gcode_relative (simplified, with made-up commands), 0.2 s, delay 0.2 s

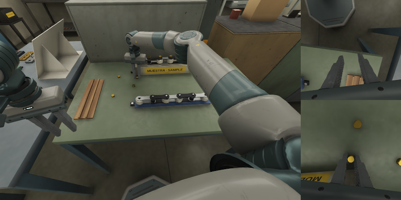R 795 -181 14, -1 1 -100, 50 87 0, 19. L 406 178 166, 0 0 -100, 0 100 0, 38. Camera 129 -27 533, 61 -24 -75, -36 -93 0

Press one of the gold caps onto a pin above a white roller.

T1 G91 G1 X-13.1 Y-6.7 Z24.5 A0.0 B0.0 C0.0 S9.4
